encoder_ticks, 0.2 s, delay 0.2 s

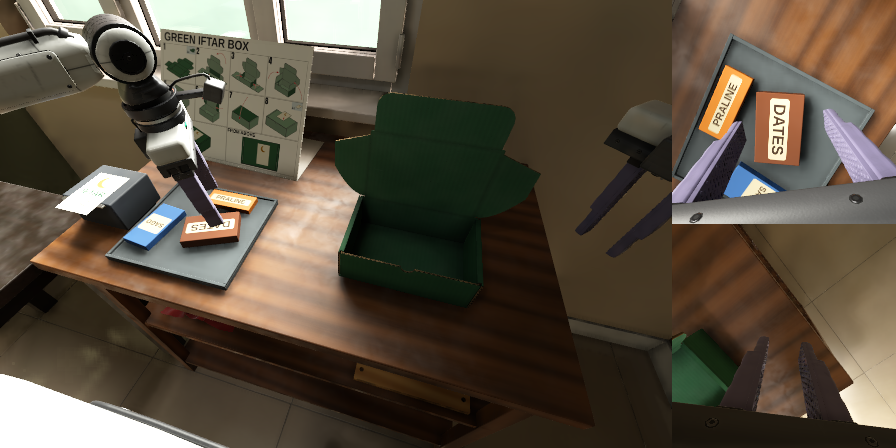R joints 106 44 -98 85 -79 94 -93, 517 -257 161, 0 0 -100, -72 -70 0, 34. L joints 98 69 -94 102 93 -86 -20, 469 360 107, 10 -5 -99, -80 -60 -5, 88. Torso joints 290. Base. Head 17 47. Camera 146 23 479, 65 20 -73, 29 -96 0
3250,2544,934,3019,1153,3115,993,34,3157,2828,979,3209,3102,1073,1825,88,290,0,0,2048,2240,2582

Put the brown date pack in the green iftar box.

3250,2545,934,3021,1153,3115,993,34,3156,2793,932,3125,3103,1044,1647,88,290,0,0,2048,2239,2582
